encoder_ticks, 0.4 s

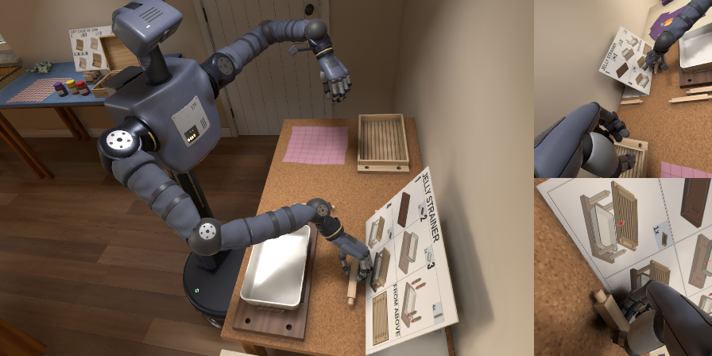R joints 61 14 -83 66 18 -66 40, 676 -98 26, 14 -45 -88, 95 30 0, 17, tips 16 31 124, 21 63 125, 4 62 125, -13 57 122, -28 60 109. L joints 31 90 -17 119 100 -65 -5, 440 349 310, 0 0 -100, -82 57 0, 23, tips 15 -28 124, 21 -65 125, 4 -66 125, -13 -66 122, -27 -68 109. Torso joints 732. Base. Camera 822 -583 917, -45 57 -68, 86 49 -16
2739,2205,1108,2797,2252,1298,2508,17,16,31,124,21,63,125,4,62,125,-13,57,122,-28,60,109,2402,3069,1856,3403,3184,1304,1991,23,15,-28,124,21,-65,125,4,-66,125,-13,-66,122,-27,-68,109,732,0,0,2048

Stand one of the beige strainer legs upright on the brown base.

2778,2302,1181,2818,2427,1382,2410,2,16,50,118,20,53,122,5,55,122,-13,56,122,-28,60,109,2402,3067,1856,3404,3181,1303,1993,23,15,-28,124,21,-65,125,4,-66,125,-13,-65,122,-27,-69,109,733,0,0,2048
